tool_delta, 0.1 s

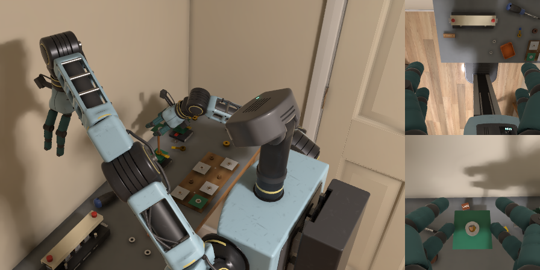R -114 1121 1393, -60 71 36, 52 0 86, 55, tips 19 -36 131, 19 35 131, -19 31 131, -19 -31 131. L -275 788 943, 0 100 0, 51 0 86, 112, tips 19 66 131, 19 -66 131, -19 -66 131, -19 66 131. Base. Camera 1302, 2 64 77, 100 -3 0

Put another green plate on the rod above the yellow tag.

R501498509501501500499t500501500i500501500m500493499r500508499 L499500499500500500500 B500500500
